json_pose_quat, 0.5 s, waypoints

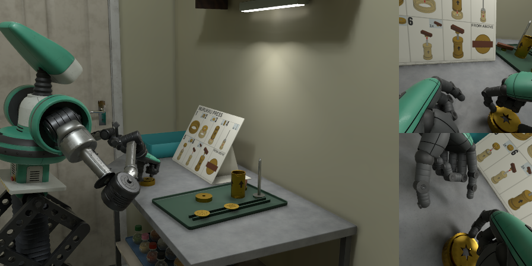R 412 -98 866, 0 0 -100, 91 41 0, 29, tips 16 17 107, 16 78 108, 6 45 63, -11 43 56, -22 42 51. L 432 -12 899, -14 -71 -69, -98 20 -1, 53, tips 15 0 124, 15 -93 125, 6 -44 74, -10 -40 66, -21 -39 60. Base. Camera -367 -1594 1424, 56 80 -21, 82 -57 0
{"right": {"position": [0.412, -0.098, 0.866], "rotation": [0.000, 0.543, 0.840, 0.000], "gripper": 0.029, "thumb": [0.016, 0.017, 0.107], "index": [0.016, 0.078, 0.108], "middle": [0.006, 0.045, 0.063], "ring": [-0.011, 0.043, 0.056], "little": [-0.022, 0.042, 0.051]}, "left": {"position": [0.432, -0.012, 0.899], "rotation": [0.306, 0.578, -0.713, 0.252], "gripper": 0.053, "thumb": [0.015, 0.000, 0.124], "index": [0.015, -0.093, 0.125], "middle": [0.006, -0.044, 0.074], "ring": [-0.010, -0.040, 0.066], "little": [-0.021, -0.039, 0.060]}, "base": [0.000, 0.000, 0.000]}

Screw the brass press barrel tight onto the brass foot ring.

{"right": {"position": [0.412, -0.099, 0.866], "gripper": 0.032, "thumb": [0.016, 0.015, 0.108], "index": [0.016, 0.079, 0.109], "middle": [0.006, 0.045, 0.069], "ring": [-0.011, 0.042, 0.060], "little": [-0.021, 0.040, 0.056]}, "left": {"rotation": [0.306, 0.578, -0.711, 0.259], "index": [0.015, -0.094, 0.125]}}
